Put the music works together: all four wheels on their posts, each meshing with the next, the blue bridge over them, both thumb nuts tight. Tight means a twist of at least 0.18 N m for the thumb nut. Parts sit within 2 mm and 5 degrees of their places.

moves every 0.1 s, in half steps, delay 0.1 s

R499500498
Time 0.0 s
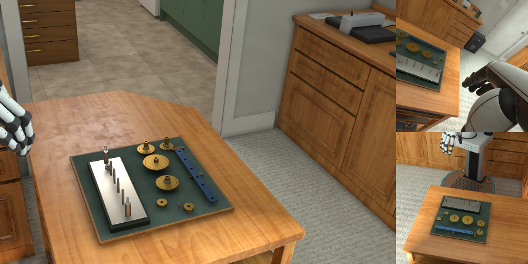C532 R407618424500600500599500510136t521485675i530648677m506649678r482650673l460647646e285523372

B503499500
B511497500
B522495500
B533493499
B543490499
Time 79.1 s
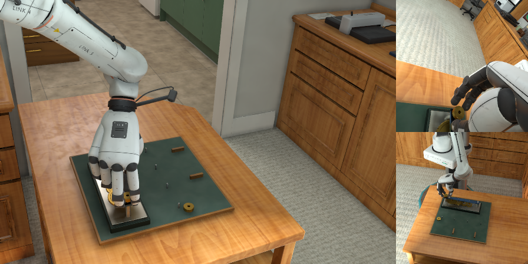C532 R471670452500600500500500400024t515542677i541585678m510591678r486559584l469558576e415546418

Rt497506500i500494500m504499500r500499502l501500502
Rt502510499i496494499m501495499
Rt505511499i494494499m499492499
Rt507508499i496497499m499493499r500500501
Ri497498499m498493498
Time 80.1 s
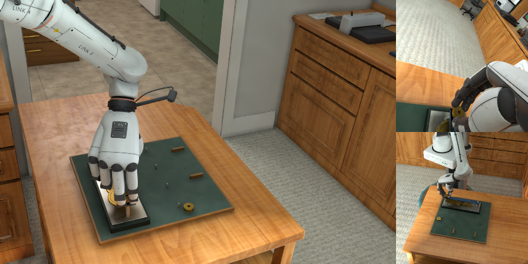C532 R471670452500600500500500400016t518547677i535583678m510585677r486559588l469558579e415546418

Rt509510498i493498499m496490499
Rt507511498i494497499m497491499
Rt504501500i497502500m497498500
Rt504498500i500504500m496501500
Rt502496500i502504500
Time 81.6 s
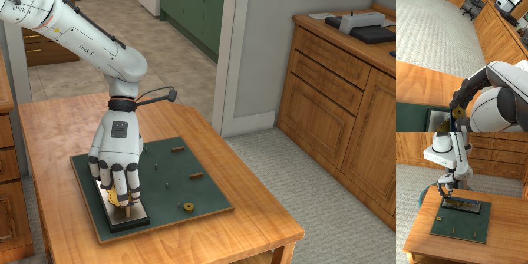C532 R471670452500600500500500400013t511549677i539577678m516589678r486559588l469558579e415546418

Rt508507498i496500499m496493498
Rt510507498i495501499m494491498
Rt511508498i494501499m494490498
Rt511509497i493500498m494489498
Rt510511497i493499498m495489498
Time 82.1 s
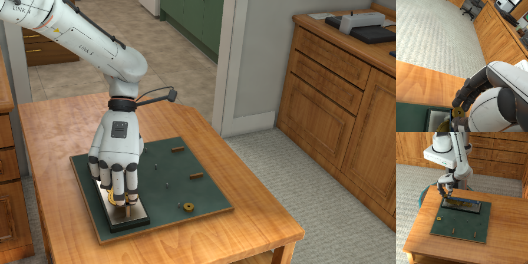C532 R471670452500600500500500400018t520546677i534584678m509586678r486559588l469558579e415546418

Rt508511497i494498498m496489498
Rt505502500i496501500m497495500
Rt504500500i499502500m496499500
Rt503497500i501504500m496502500
Rt500497499i503502499m498503499
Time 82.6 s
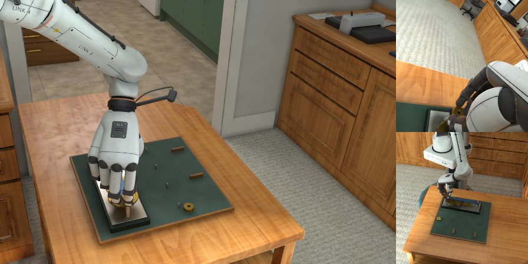C532 R471670452500600500500500400018t529546677i527590678m502579678r486559588l469558579e415546418

Rt492496500i508499500m503508500
Rt484498500i513493500m510511500
Rt481501500i513489500m514510500
Rt487504500i508489500m512505500
Rt495507499i501491499m507499499
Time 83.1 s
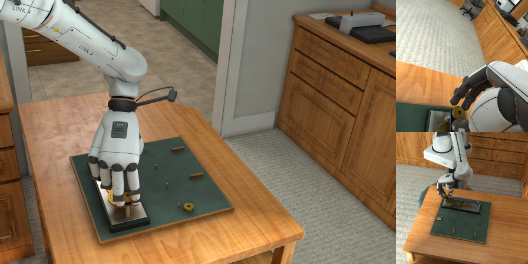C532 R471670452500600500500500400023t512543677i542583678m512592678r486559588l469558579e415546418

Rt502511499i496493499m501494499
Rt505512499i494494499m499492499
Rt506508499i496497499m498493499
Rt507507498i496498499
Rt508507498i496499499m497493498
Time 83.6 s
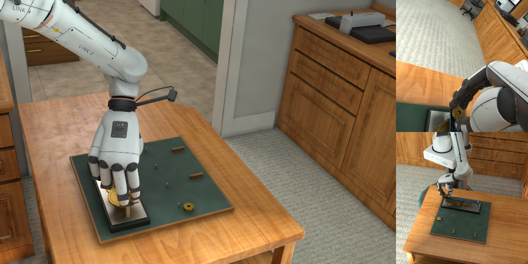C532 R471670452500600500500500400014t511548677i540578678m516589678r486559588l469558579e415546418

Rt509508498i495500499m495493498
Rt510508498i494500498m494492498
Rt511509497i493500498m493491498
Rt510510497i492499498m494490498
Rt508510497i493498498m496490498
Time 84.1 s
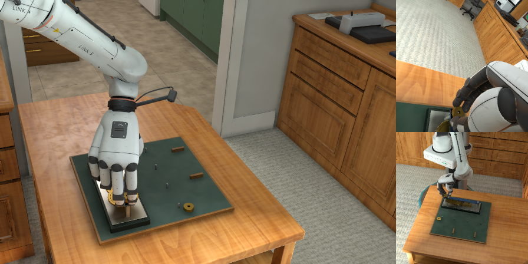C532 R471670452500600500500500400016t522547677i533586678m508584677r486559588l469558579e415546418

Rt506510498
Rt504500500i498502500m497498501
Rt504497500i500504500m496501501
Rt502496500i501504500m496502501
Rt496495500i506501500m500506500
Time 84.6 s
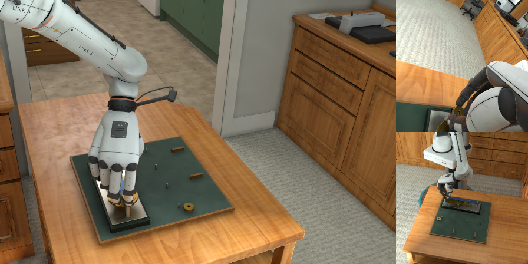C532 R471670452500600500500500400018t530546677i527590678m501579678r486559588l469558579e415546418

Rt487497500i511495500m507510500
Rt481500500i514490500m513511500
Rt483503500i510489500m514508500
Rt492506499i504491499m509502499
Rt500509499i498493499m503496499
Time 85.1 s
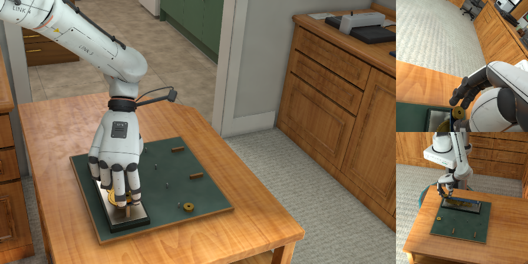C532 R471670452500600500500500400022t510544677i543581678m515592678r486559588l469558579e415546418

Rt505511499i495493499m499492499
Rt506509499i495496499m498492498
Rt506507499i496498499
R499500498t507507498i496500499m498493498
Rt509507498i496501499m496493498
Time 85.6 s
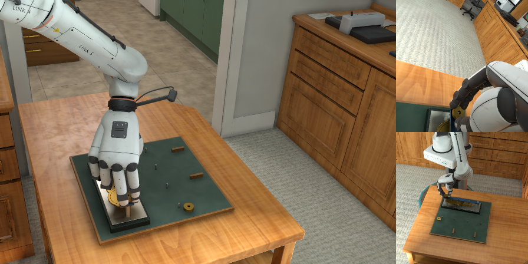C532 R471670452500600500500500400013t512549677i539578678m516589678r486559588l469558579e415546418

Rt510507498i495501499m494492498
Rt511508498i494501499m493490498
Rt511509497i493500498m494489498
Rt510510497i493499498m495489498
Rt508511497i494498498m497490498
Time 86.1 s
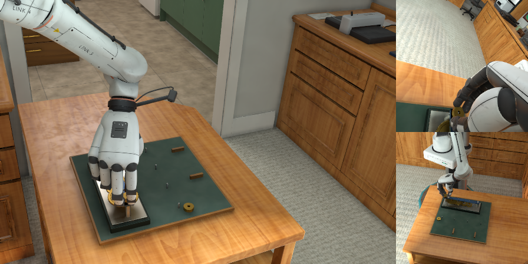C532 R471670452500600500500500400017t523546677i531586678m507584678r486559588l469558579e415546418

Rt505502500i497502500m497495500
Rt504499500i499503500m496499500
Rt503497500i501504500m496501500
Rt499497499i504502500m498503499
Rt491496500i510498500m505508500
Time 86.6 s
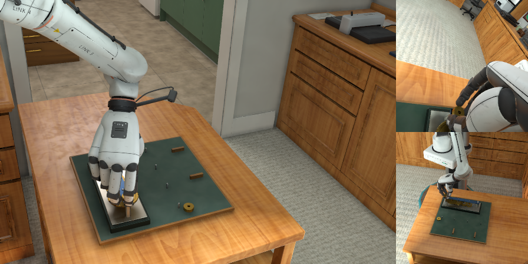C532 R471670452500600500500500400020t531545677i527591678m500580678r486559588l469558579e416546418

Rt483499500i513492500m511511500
Rt481502500i512488500m515510500
Rt488505500i506490500m511504500
Rt497508499i500492499m506498499
Rt503511499i495494499m501493499
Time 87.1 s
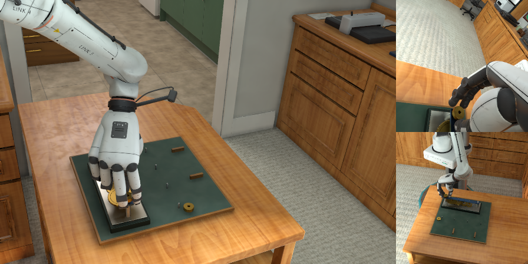C532 R471670452500600500500500400019t510546677i543580678m516592678r486559588l469558579e416546418

Rt505511499i494494499m499492499
Rt506508499i496497500
Rt507508498i497498499m498493498
Rt509508498i496500499m496492498
Rt510508497i495501498m494491497
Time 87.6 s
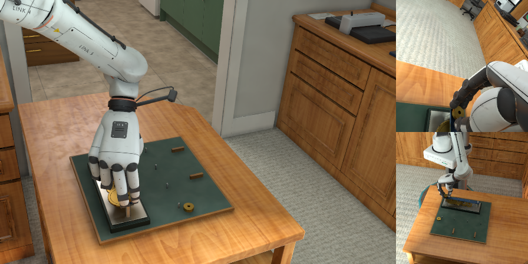C532 R471670452500600500500500400015t512548677i539578678m516589678r486559588l469558579e416546418

Rt511508497i494501498m493490498
Rt511510497i493500498m493490498
Rt510511497i493498498m494490498
Rt508511497i493497498m496491498
Rm498492498
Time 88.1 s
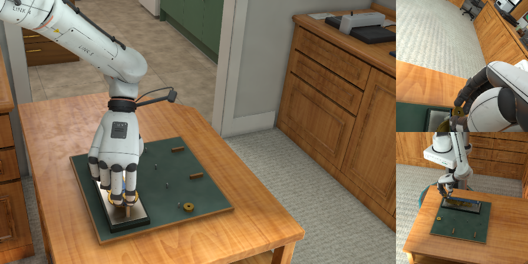C532 R471671452500600500500500400016t525547677i530588678m505581677r486559588l469558579e416546418

Rt504499500i498502500m497499500
Rt503496500i501504500m496502501
Rt501496500i503503500m496504500
Rt494496500i508500500m501507500
Rt486498500i512494500m509510500
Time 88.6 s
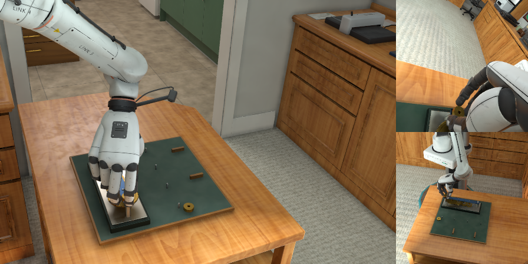C532 R471670452500600500500500400021t530544677i529592678m500581677r486559588l469558579e416546418

Rt481500500i513489500m514510500
Rt485503500i509489500m513507500
Rt494506500i502491500m508501500
Rt501510499i496493499m502495499
Rt505512498i494494498m499492499
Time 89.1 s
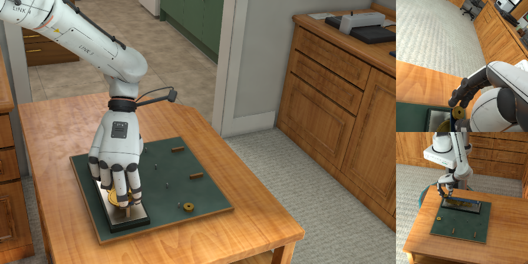C532 R471670452500600500500500400017t510547677i543579678m516592678r486559588l469558579e416546418

Rt506508499i496497499m498492499
Rt506507499i497499499
Rt508507499i497500499m497493498
Rt509507498i496501499m495493498
Rt510507498i494501499m494492498
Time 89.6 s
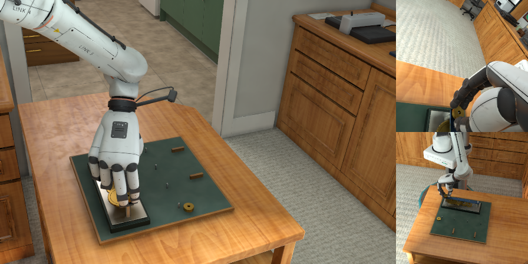C532 R471670452500600500500500400014t514548677i538579678m515588678r486559588l469558579e416546418

Rt510508498i493501499m494490498
Rt510509497i493500498m494490498
Rt509510497i493498498m496489498
Rt508511497i495497498m497490498
Rt505501500i497502500m497496500
